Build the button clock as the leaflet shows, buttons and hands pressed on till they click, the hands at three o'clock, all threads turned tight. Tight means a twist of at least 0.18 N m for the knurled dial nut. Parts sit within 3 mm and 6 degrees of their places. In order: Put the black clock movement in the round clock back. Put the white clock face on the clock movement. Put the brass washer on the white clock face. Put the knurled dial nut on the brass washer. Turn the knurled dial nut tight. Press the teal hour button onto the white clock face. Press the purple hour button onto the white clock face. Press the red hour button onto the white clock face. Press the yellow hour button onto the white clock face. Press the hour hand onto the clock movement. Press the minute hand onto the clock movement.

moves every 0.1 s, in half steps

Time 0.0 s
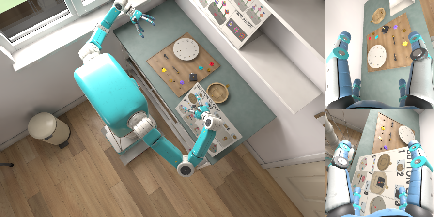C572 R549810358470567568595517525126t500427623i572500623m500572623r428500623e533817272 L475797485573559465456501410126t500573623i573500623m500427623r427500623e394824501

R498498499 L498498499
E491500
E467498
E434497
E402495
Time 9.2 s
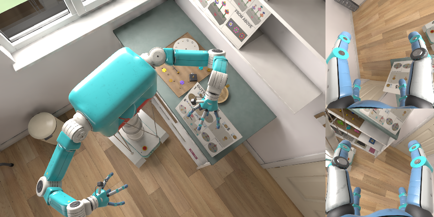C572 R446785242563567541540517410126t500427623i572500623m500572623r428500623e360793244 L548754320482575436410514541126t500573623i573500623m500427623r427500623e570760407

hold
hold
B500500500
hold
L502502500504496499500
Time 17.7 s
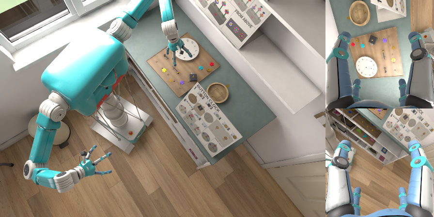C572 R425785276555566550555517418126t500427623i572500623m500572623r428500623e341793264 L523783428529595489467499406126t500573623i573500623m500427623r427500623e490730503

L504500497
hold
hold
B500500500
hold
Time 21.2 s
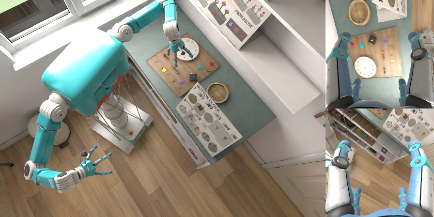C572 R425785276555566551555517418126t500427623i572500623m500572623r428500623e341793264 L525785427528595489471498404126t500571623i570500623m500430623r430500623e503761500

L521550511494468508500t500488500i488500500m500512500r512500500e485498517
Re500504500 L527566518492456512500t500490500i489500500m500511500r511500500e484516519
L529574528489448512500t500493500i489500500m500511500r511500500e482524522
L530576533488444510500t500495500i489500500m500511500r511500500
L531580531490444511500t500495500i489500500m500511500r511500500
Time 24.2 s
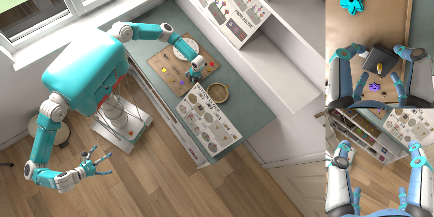C572 R426785276555567551555517418126t500427623i572500623m500572623r428500623e341793264 L557874437500600500598500480073t500543623i543500623m500457623r457500623e502804481

hold
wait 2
Lt500495500i495500500m500505500r505500500
hold
Lt500495500i495500500m500505500r505500500
Lt500495500i495500500m500505500r505500500
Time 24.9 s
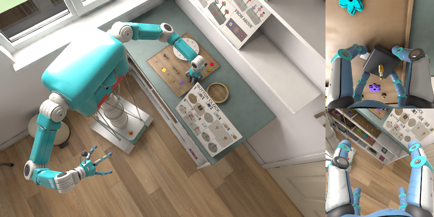C572 R425785276555567551555517418126t500427623i572500623m500572623r428500623e341793264 L557874437500600500598500480064t500539623i539500623m500461623r461500623e502805481

Lt500495500i499500500m500505500r505500500
Lt500495500m500505500r500500501
Lt500495500m500505500r499500500
Lt500499500m500501500r501500500
Lt500495498i491500498m500508498r511500497
Lt500490497i483500496m500516495r518500495
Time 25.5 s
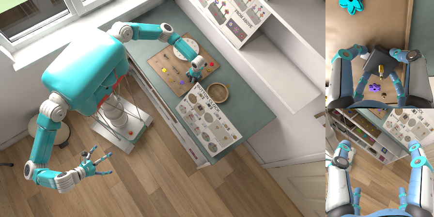C572 R426785276555567551555517418126t500427623i572500623m500572623r428500623e341793264 L557874437500600500598500480055t500533623i539500623m500465623r463500623e502805481

Lt500486495i477500493m500522492r522500493
Lm500521493r521500494
Lt500487496
Li476500493
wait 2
L500490500
L500480500
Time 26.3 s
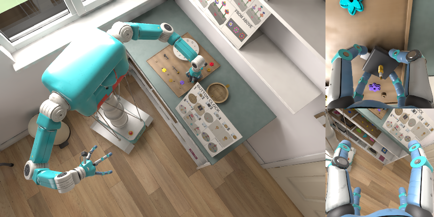C572 R426785276555567551555517418126t500427623i572500623m500572623r428500623e341793264 L557873437500600500598500480053t500532622i539500623m500466623r464500622e502804481

L497472501
L499466502
L502460510m501521494
L502456519500502500500m502521494
L503464530500514500500i476499493m502521494
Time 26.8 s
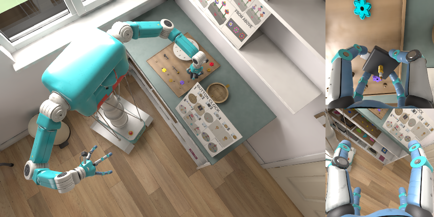C572 R426785276555567551555517418126t500427623i572500623m500572623r428500623e341793264 L557864440500600500598500478053t500532622i539500623m500466623r464500622e502800485

L503474539500526500500i476499493m502521493r520499495
L504482545500532500500i476499493m502521493r520499495
L504486545500530500500i476499493m502521493r520499495
L504492529500518500500i476499493m502521493r520499495
Li476499493m502521493r520499495
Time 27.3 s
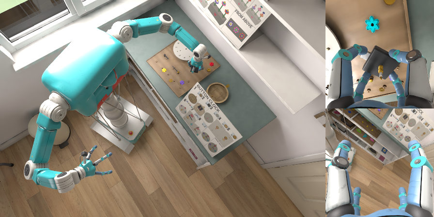C572 R425785276555567551555517418126t500427623i572500623m500572623r428500623e341793264 L558860449500600500590500457053t500532622i539500623m500466623r464500623e501795492

Li476499493m503521493r520499495
Li476499493m503521493r520499495
L499494502i476499493m503521493r520499495
R499486502e500490500 L499486502i476499493m503521493r520499495e504476504
R499470502e500476500 L500470500i476499493m503521493r520499495e509448504
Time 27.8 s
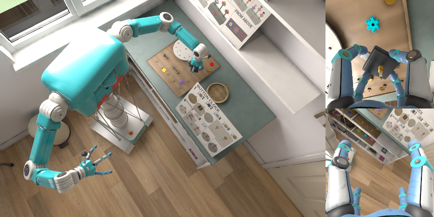C572 R426783276555567551555517418126t500427623i572500623m500572623r428500623e341793264 L558859449500600500590500457053t500532622i539500623m500466623r464500623e502793492

R498460499e502464501 L500458500i476499493m503521493r520499495e509434504
R498460499e501464503 L498460499i476499493m503521493r520499495e508436502
R497470501e499472502 L497470501i476499493m503521493r520499495e506450501
R499486502 L499484502i476499493m504521493r520499495e506470501
Li476499493m504521493r520499495
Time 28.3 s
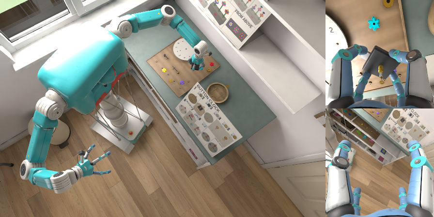C572 R426776276555567551555517418126t500427623i572500623m500572623r428500623e341785264 L558852449500600500590500457053t500532622i539500623m500466623r464500623e504778493

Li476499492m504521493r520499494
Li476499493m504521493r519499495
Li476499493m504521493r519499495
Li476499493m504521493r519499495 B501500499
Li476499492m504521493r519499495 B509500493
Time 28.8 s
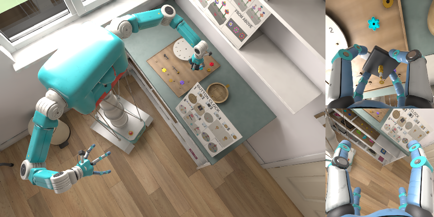C572 R426776276555566550555517418126t500427623i572500623m500572623r428500623e341785264 L559851449500600500590500457053t500532622i539500623m500466623r464500623e504778493

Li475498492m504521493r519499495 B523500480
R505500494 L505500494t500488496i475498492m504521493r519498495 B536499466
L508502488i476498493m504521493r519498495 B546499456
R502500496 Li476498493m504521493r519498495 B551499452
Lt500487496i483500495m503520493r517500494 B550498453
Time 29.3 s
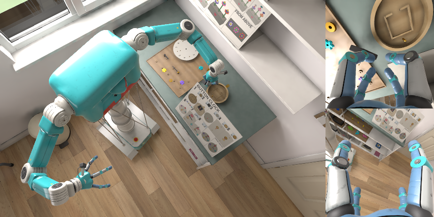C572 R428776260561567542543517411126t500427623i572500623m500572623r428500623e343785260 L584851412500600500583500445026t500522619i519500618m500483617r480500619e532778467

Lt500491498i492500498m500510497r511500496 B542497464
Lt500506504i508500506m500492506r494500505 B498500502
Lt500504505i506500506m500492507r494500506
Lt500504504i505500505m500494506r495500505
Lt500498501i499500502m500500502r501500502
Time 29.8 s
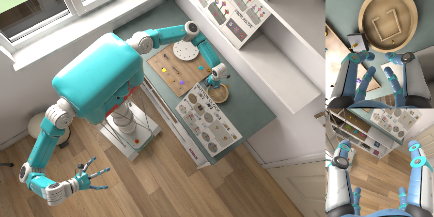C572 R424774262563566541542515410126t500427623i572500623m500572623r428500623e340785260 L582850412501600499583498444030t500523623i522500623m500479623r479500623e537777463

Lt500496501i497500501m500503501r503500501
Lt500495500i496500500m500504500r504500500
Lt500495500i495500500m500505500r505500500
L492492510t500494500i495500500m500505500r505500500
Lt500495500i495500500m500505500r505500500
